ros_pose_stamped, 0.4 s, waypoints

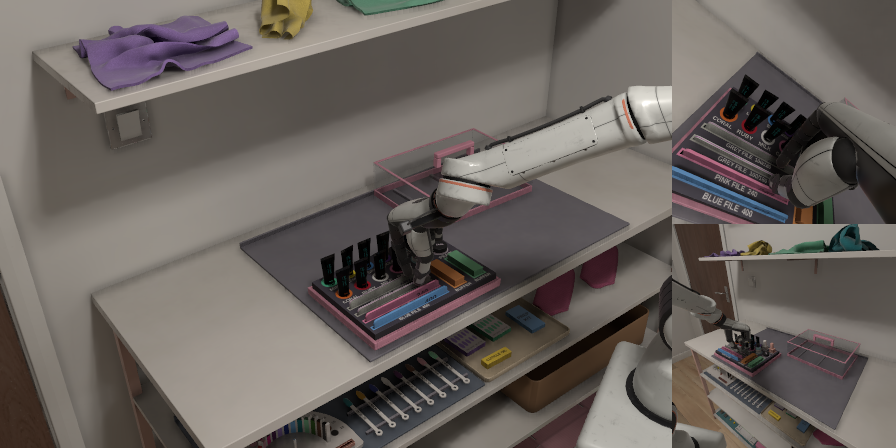R 559 7 79, -1 -4 -100, 86 -50 1, 2, tips 21 49 177, 22 84 178, 9 61 105, -14 58 93, -31 55 84. Base. Camera 47 1097 931, 45 -72 -52, -86 -51 -5
pose: {position: {x: 0.5595, y: 0.0071, z: 0.0786}, orientation: {x: 0.867, y: 0.498, z: -0.017, w: 0.015}}
gripper: {position: 0.0023}
thumb: {thumb_x: 0.0211, thumb_y: 0.0491, thumb_z: 0.1768}
index: {index_x: 0.0224, index_y: 0.0840, index_z: 0.1784}
middle: {middle_x: 0.0085, middle_y: 0.0613, middle_z: 0.1050}
ring: {ring_x: -0.0137, ring_y: 0.0576, ring_z: 0.0931}
little: {little_x: -0.0305, little_y: 0.0554, little_z: 0.0844}
base: {forward: 0.0000, left: 0.0000, turn_left: 0.000}

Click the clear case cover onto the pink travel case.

pose: {position: {x: 0.5586, y: 0.0073, z: 0.1196}, orientation: {x: 0.867, y: 0.497, z: -0.014, w: 0.015}}
gripper: {position: 0.0022}
thumb: {thumb_x: 0.0208, thumb_y: 0.0490, thumb_z: 0.1770}
index: {index_x: 0.0225, index_y: 0.0844, index_z: 0.1780}
middle: {middle_x: 0.0086, middle_y: 0.0621, middle_z: 0.1057}
ring: {ring_x: -0.0137, ring_y: 0.0577, ring_z: 0.0937}
little: {little_x: -0.0297, little_y: 0.0554, little_z: 0.0843}
base: {forward: 0.0008, left: 0.0006, turn_left: 0.000}
